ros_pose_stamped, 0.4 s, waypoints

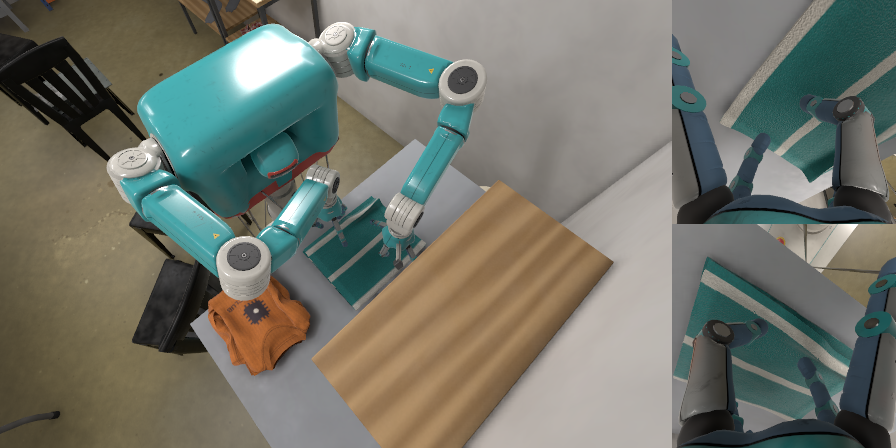R 252 35 86, 1 -1 -100, 18 98 -1, 45, tips 0 -29 123, 93 0 111, 0 29 123, -92 0 112. L 440 122 88, 1 -1 -100, -2 -100 1, 44, tips 0 29 123, 97 0 108, 0 -29 123, -96 0 108. Base. Camera 619 -172 949, -36 22 -90, 64 77 -7
right_pose: {position: {x: 0.2521, y: 0.0353, z: 0.0855}, orientation: {x: 0.092, y: 0.996, z: -0.005, w: 0.007}}
right_gripper: {position: 0.0447}
right_thumb: {thumb_x: 0.0000, thumb_y: -0.0289, thumb_z: 0.1230}
right_index: {index_x: 0.0931, index_y: 0.0000, index_z: 0.1113}
right_middle: {middle_x: 0.0000, middle_y: 0.0292, middle_z: 0.1228}
right_ring: {ring_x: -0.0923, ring_y: 0.0000, ring_z: 0.1120}
left_pose: {position: {x: 0.4397, y: 0.1218, z: 0.0877}, orientation: {x: 1.000, y: -0.008, z: 0.004, w: 0.003}}
left_gripper: {position: 0.0445}
left_thumb: {thumb_x: 0.0000, thumb_y: 0.0288, thumb_z: 0.1233}
left_index: {index_x: 0.0966, index_y: 0.0000, index_z: 0.1083}
left_middle: {middle_x: 0.0000, middle_y: -0.0291, middle_z: 0.1230}
left_ring: {ring_x: -0.0964, ring_y: 0.0000, ring_z: 0.1084}
base: {forward: 0.0000, left: 0.0000, turn_left: 0.000}

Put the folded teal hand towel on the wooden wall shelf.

right_pose: {position: {x: 0.2549, y: 0.0686, z: 0.0561}, orientation: {x: 0.065, y: 0.998, z: -0.005, w: 0.006}}
right_gripper: {position: 0.0450}
right_thumb: {thumb_x: 0.0000, thumb_y: -0.0288, thumb_z: 0.1230}
right_index: {index_x: 0.0964, index_y: 0.0000, index_z: 0.1081}
right_ring: {ring_x: -0.0955, ring_y: 0.0000, ring_z: 0.1089}
left_pose: {position: {x: 0.4665, y: 0.0846, z: 0.0568}, orientation: {x: 0.999, y: -0.049, z: 0.003, w: 0.003}}
left_gripper: {position: 0.0442}
left_thumb: {thumb_x: 0.0000, thumb_y: 0.0286, thumb_z: 0.1233}
left_index: {index_x: 0.0966, index_y: 0.0000, index_z: 0.1085}
left_middle: {middle_x: 0.0000, middle_y: -0.0288, middle_z: 0.1229}
left_ring: {ring_x: -0.0965, ring_y: 0.0000, ring_z: 0.1088}
